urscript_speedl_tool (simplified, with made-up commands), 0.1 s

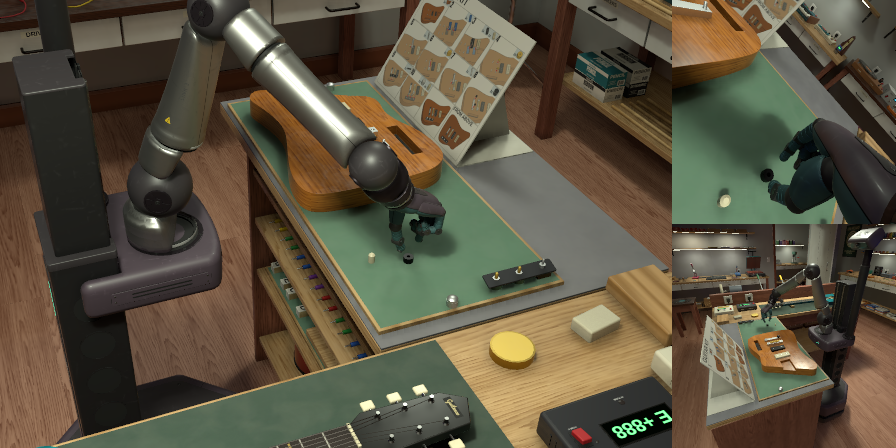R 153 915 1237, 1 100 1, 76 -1 65, 16, tips 15 25 124, 15 69 125, 6 43 74, -10 40 66, -21 39 60. Base. Camera 1831, 1 58 81, 100 -2 0

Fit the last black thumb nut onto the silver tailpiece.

speedl(in_tool([-0.001, 0.002, 0.067, 0.00, 0.00, 0.00]), a=5)
rq_move(213)
set_thumb([0.000, 0.000, 0.000])
set_index([0.000, 0.000, 0.000])
set_middle([0.000, 0.000, 0.000])
set_ring([0.000, 0.000, 0.000])
set_little([0.000, 0.000, 0.000])
set_base([0.000, 0.000, 0.00])
